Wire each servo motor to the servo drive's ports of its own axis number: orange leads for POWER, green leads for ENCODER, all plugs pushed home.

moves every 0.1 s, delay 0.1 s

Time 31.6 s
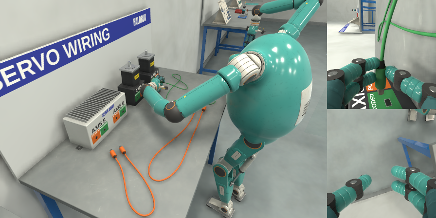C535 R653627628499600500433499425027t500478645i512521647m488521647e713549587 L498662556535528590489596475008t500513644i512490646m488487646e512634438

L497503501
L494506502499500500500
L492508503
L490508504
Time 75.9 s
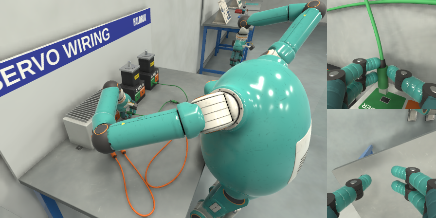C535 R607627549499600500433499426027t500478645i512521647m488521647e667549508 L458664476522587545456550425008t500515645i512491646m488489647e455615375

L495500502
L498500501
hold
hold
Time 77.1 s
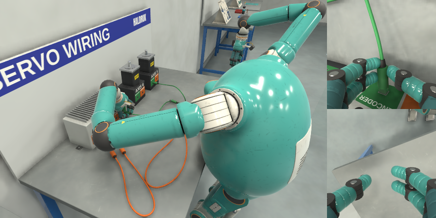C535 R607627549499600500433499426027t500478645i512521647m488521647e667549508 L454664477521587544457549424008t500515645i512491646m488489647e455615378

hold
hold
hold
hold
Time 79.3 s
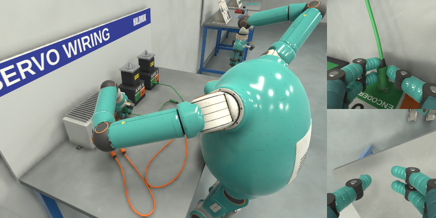C535 R607627549499600500433499426027t500478645i512521647m488521647e667549508 L453664478519587546457549424008t500515645i512490646m488489647e455615378

L494500502
L492500503
L490500503
L488500504
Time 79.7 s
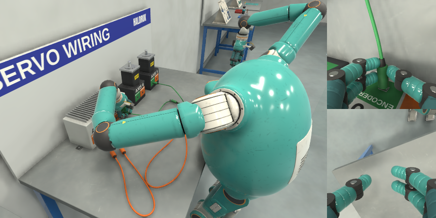C535 R607627549499600500433499426027t500478645i512521647m488521647e667549508 L453664478519587545457549424008t500515645i512490646m488489647e455615378

L486500505
hold
L490500503
L494500502e498495498
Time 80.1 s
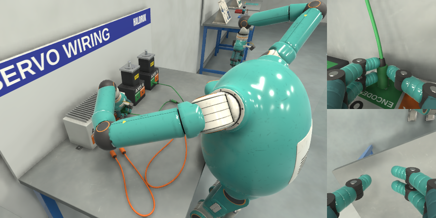C535 R608627549499600500433499426027t500478645i512521647m488521647e667549508 L452664478520587545457549424008t500515645i512490646m488489647e455615379

L498500500e498495496
L500500499e500498496
L502500499500500501500e500500497
L502500499
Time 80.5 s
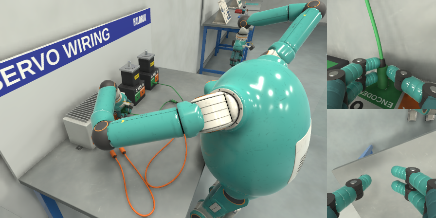C535 R607627549499600500433499426027t500478645i512521647m488521647e667548508 L452664478518587546457549424008t500515645i512490646m488489647e455614378

hold
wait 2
Lt500479490
L500500500t500485493i500509495m500512494
Lt500498498i500497499m500499498
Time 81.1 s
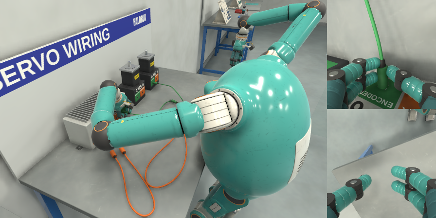C535 R607627549499600500433499426027t500478645i512521647m488521647e667548508 L452664478518587546456549424008t500515645i512490646m488489647e455614378

Lt500507500i500489500m500490499
Lt500508501i500488501m500489500
L500498499t500508501i500490501m500490500
L499494496t500504501i500495501m500495501
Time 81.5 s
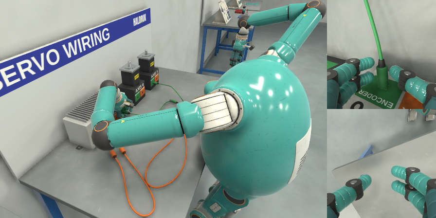C535 R607627549499600500433499426027t500478645i512521647m488521647e667548508 L452664478518587546456549424023t500521645i512481646m488481646e455614378

L500489494t500501500i500499500m500499500
L506483490499500500500
L514478486498500501500
L524477482496500501500
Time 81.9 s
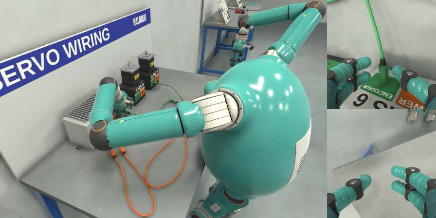C535 R607627549499600500433499426027t500478645i512521647m488521647e667548508 L454658474518588545456548424028t500523645i512478646m488478647e454612375

L534479482494501502500
L542487484490504504500
L546497488486507506500
L549510494482512509500
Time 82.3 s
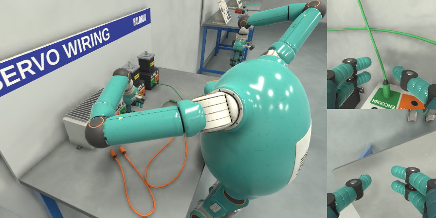C535 R607627549499600500433499426027t500478645i512521647m488521647e667548508 L469651466514593534451536421028t500523645i512478646m488478646e453605372

L548519499479516511500
L541520502481515511500
L531517502485512510500
L517510500492507506500
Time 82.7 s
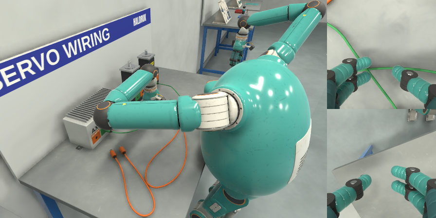C535 R607627549499600500433500426027t500478645i512521647m488521647e667549508 L488658465502600506432506427028t500523645i512478646m488478646e454605392

L505503500
hold
hold
hold
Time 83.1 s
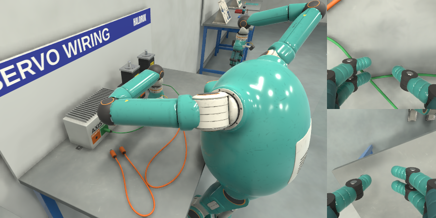C535 R607627549499600500433500426027t500478645i512521647m488521647e667548508 L490660465498600501429500430028t500523645i512478646m488478646e455605398

hold
B500499501
B501495503
B502490507
B502486511
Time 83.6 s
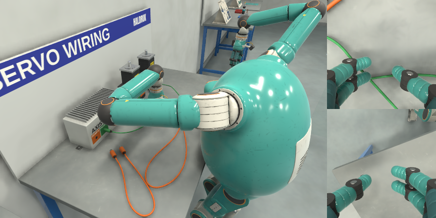C535 R607627550499600500433500425027t500478645i512521647m488521647e667548509 L490660465499600502429500430028t500523645i512478646m488478646e456605398

B503481515
B504477518
B505473520
B505470522
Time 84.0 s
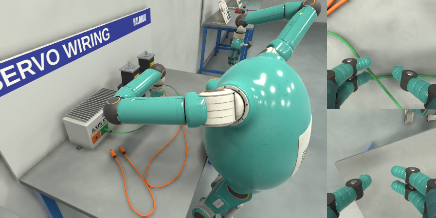C535 R605627558499600500437500423027t500478645i512521647m488521647e667548520 L493660468499600502432500427028t500523645i512478646m488478646e461605400

B506468525
B506466527
B507464527
B507464527
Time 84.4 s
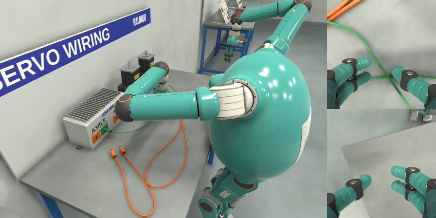C535 R602627572499600500443500418027t500478645i512521647m488521647e666548538 L496660474499600502438500422028t500523645i512478646m488478646e470605403

B507464528
B506464528
B506465527
B506467525
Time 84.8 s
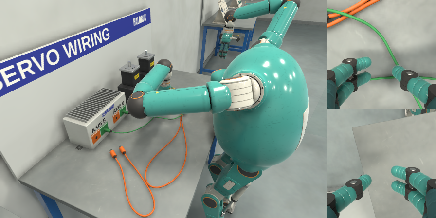C535 R597627587499600500450500413027t500478645i512521647m488521647e664548559 L500660481498600501445500417028t500523645i512478646m488478646e480605408

B506470523
B505474521
B504477518
B503481515
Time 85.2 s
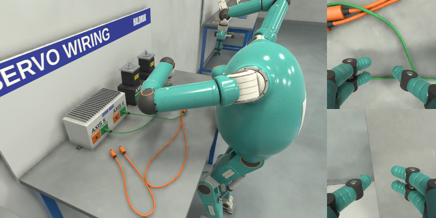C535 R592627600499600500456499410027t500478645i512521647m488521647e661548577 L503660487498600501451500413028t500523645i512478646m488478646e488605413

B502485511
B501489508
hold
hold
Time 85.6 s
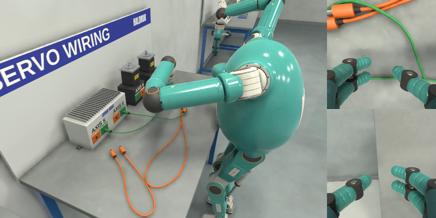C535 R589627607499600500460499409027t500478645i512521647m488521647e659548586 L504660490498600501454500411028t500523645i512478646m488478646e492605416

hold
hold
hold
hold
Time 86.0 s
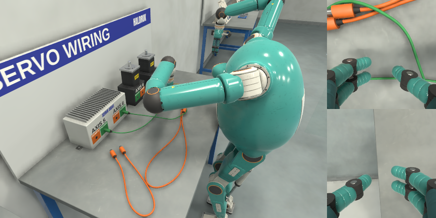C535 R589627606499600500460500408027t500478645i512521647m488521647e659548586 L504660489498600501454500411028t500523645i512478646m488478646e492605416

L502501504
L504501508
L507502514
L509503521
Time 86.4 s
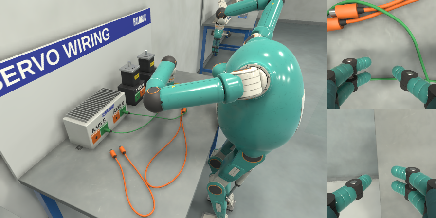C535 R589627606499600500460500408027t500478645i512521647m488521647e659548586 L505660491498600501454500411028t500523645i512478646m488478646e492606418

L512504526
L513504528
L513505529500500500500
L513505530
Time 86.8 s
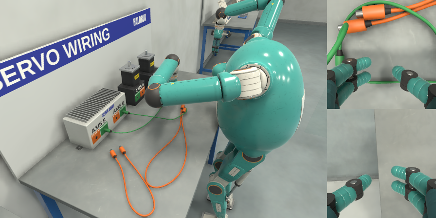C535 R589627607499600500460500408027t500478645i512521647m488521647e659548586 L510662502498600501454500411028t500523645i512478646m488478646e493608429

L513504529
L513503527
L511503522
L508503516
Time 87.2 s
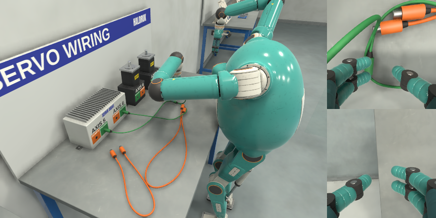C535 R589627607499600500460500408027t500478645i512521647m488521647e659548586 L516664514498600501454500411028t500523645i512478646m488478646e496609443

L504502509
hold
hold
hold
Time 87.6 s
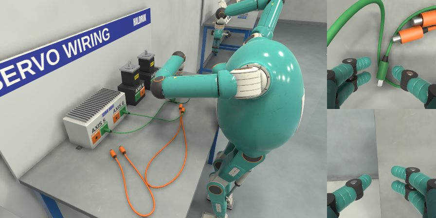C535 R589627607499600500460499408027t500478645i512521647m488521647e659548586 L518665519498600501454500411028t500523645i512478646m488478646e497610447

hold
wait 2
L498500500500504499500
L495501501499509499500
L493504502499511499500
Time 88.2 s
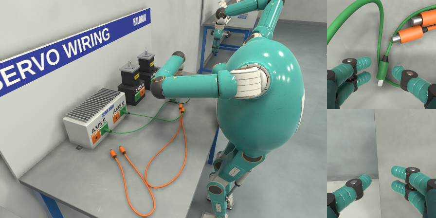C535 R589627607499600500460499408027t500478645i512521647m488521647e659548586 L518665519499600501452500412028t500523645i512478646m488478646e497610447

L494507502500511499500
L496510501500508500500
L498511500
L500510500500501500500
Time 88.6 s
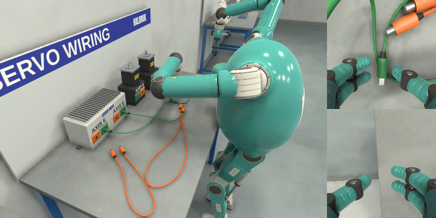C535 R589627607499600500460499408027t500478645i512521647m488521647e659548586 L516667520500600500440500420028t500523645i512478646m488478646e497610447

L500508500t500496500i500504500m500504500
L500506500m500505500
L500503500t500496500i500504500
Lt500496500i500504500m500505500
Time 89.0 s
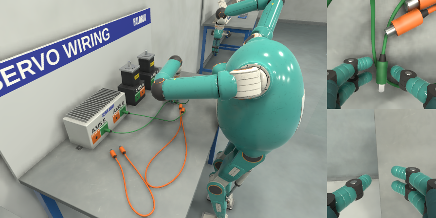C535 R589627606499600500460499408027t500478645i512521647m488521647e659548586 L516671520500600500439500421023t500521645i512481646m488481647e498612447

Lt500496500i500504500m500505500
Lt500496500i500504500
L499500501t500498499i500502499m500502499
L497500502t500493497i500505498m500506498
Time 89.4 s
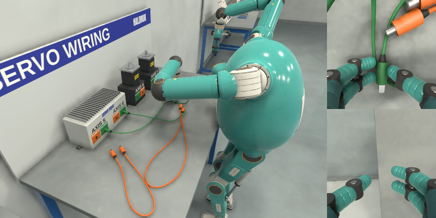C535 R589627607499600500460499408027t500478645i512521647m488521647e659548586 L516671520500600500439500421014t500516645i512485646m488486647e498612447

L493499504t500488495i500509497m500509496
L487498508t500488495m500510496
L483498511t500489496i500508498
L480499512i500506498
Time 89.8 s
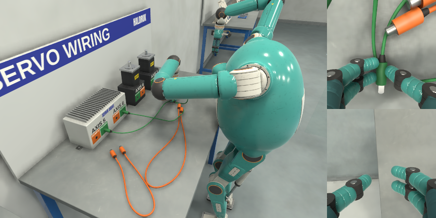C535 R589627606499600500460499408027t500478645i512521647m488521647e659548586 L512671521500600500439500421009t500513644i512489645m488487646e498612448

L480501513t500490496m500509497
L483502511t500491496
L487502508t500491497i500505498m500508497
L492502504t500496498i500501499m500504498
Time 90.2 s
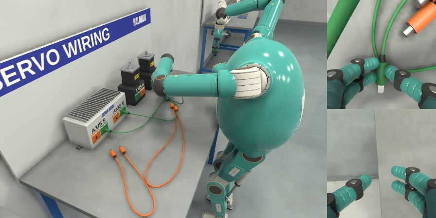C535 R589627606499600500460500408027t500478645i512521647m488521647e659548586 L504671527500600500439500421008t500513644i512489645m488486646e499610452

L497500501t500503500i500495500m500497499
Lt500511502i500490502m500491501
L500499500t500512502i500489502m500489502
L500498500i500493501m500493501
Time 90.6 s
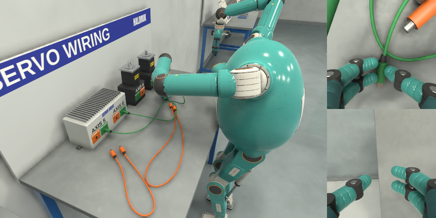C535 R589627606499600500460499408027t500478645i512521647m488521647e659548586 L502671528500600500439500421013t500515644i512485645m488485645e500610453

L500496500
L501493499t500501500i500499500
L502490498501500501500
L503489498
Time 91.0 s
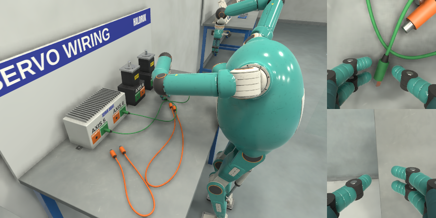C535 R589627607499600500460499408027t500478645i512521647m488521647e659548586 L502669528500600500439500421027t500523645i512479646m488478646e499609453

L503491498
L502495499
hold
hold
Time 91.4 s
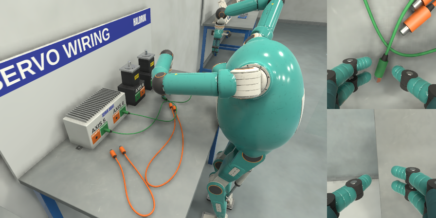C535 R589627606499600500460499408027t500478645i512521647m488521647e659548586 L503665527499600501439500421027t500523645i512479646m488478646e499607452

hold
hold
L501500501497502504500
L502501502493505508500
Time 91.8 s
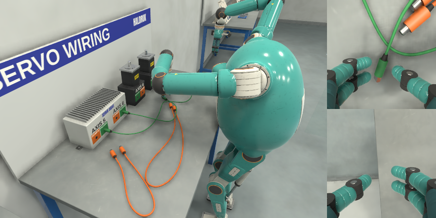C535 R589627606499600500460499408027t500478645i512521647m488521647e659548586 L503665527499600501439500421027t500523645i512479646m488478646e498607452

L503502503487509513500
L503503503483512518500
L504504504482513520500e520485538
L503506504485512519500
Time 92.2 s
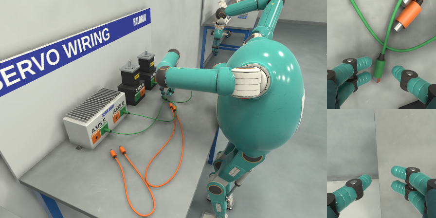C535 R589627606499600500460500408027t500478645i512521647m488521647e659548586 L504666528479597485432475431027t500523645i512479646m488478646e503603463

L502507502490508513500
L501509500495504507500t500496500i500504500m500503500
L500509500t500490500m500510500
L500508501t500496500i500505500
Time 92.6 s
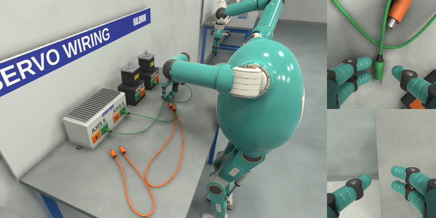C535 R589627607499600500460499408027t500478645i512521647m488521647e659548586 L504669528457587474432451446026t500522645i512479646m488479646e510601473

L500505500500500500500t500495500i500505500m500505500
L500503500t500497500i500505500m500503500
L500503500t500499500i500501500m500499500
Lt500496499i500502499m500504499
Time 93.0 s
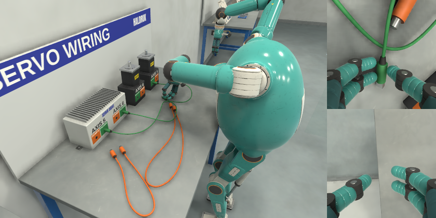C535 R589627607499600500460499408027t500478645i512521647m488521647e659548586 L504671529457586474432450446012t500515645i512486646m488487646e510603473

L500502499t500494498i500503499m500506498
L500502499501500499500t500495498i500502500m500505499
L498500499505501494500
L497499498509501488500
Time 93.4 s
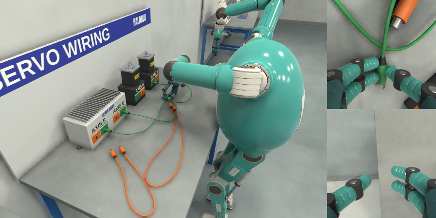C535 R589627607499600500460499408027t500478645i512521647m488521647e659548586 L504671528457587475432451446007t500513645i512489645m488489646e510603473

L495499497511500486500
L495499496512500485500
L495499496512501485500i500501499m500504498
L495499497512501485500
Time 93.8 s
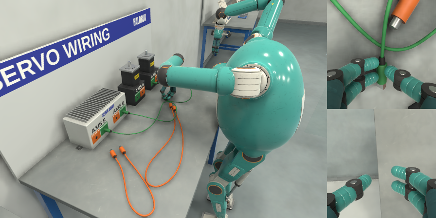C535 R589627606499600500460499408027t500478645i512521647m488521647e659548586 L503671528475596489424473441007t500513644i512488646m488489646e503604462

L495500497512500485500
L495500497511500486500t500498500i500501500m500503500
L497504498507500491500t500499500m500500501
L499508500t500501500i500499500m500499500
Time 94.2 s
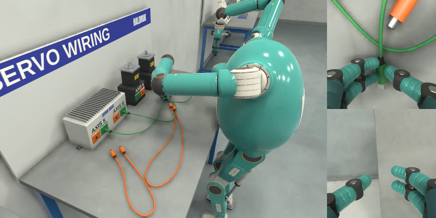C535 R589627606499600500460499408027t500478645i512521647m488521647e659548586 L502671527497600505420501440006t500512644i512489645m488490646e498609449

L500510500i500499500m500499500
L499511499
L499508500
L499508500
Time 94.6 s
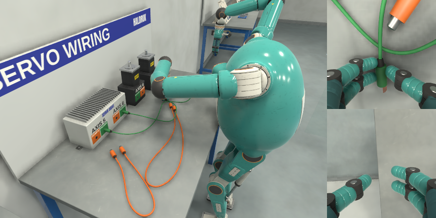C535 R589627606499600500460499408027t500478645i512521647m488521647e659549586 L502673527500600508420505440010t500514644i512487646m488486646e498610448

Lt500492498i500507498m500510497
L500507500t500485494i500514495m500516493
L500506500t500482492i500515494m500518493
hold
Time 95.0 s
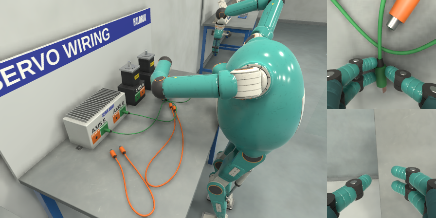C535 R589627606499600500460499408027t500478645i512521647m488521647e659549586 L502673527500600508420504440009t500513644i512487645m488487646e498610448

L500505500m500516493
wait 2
L500504500
L500501500
L500498500
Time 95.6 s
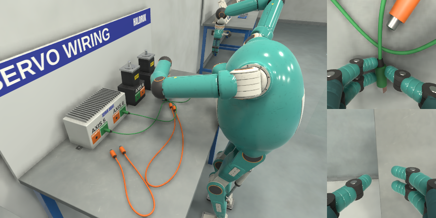C535 R589627606499600500460499408027t500478645i512521647m488521647e659548586 L502673527500600508420504440008t500512643i512488645m488487646e498610448

L500490500
L500481500
L500475500
L500477499e497484500
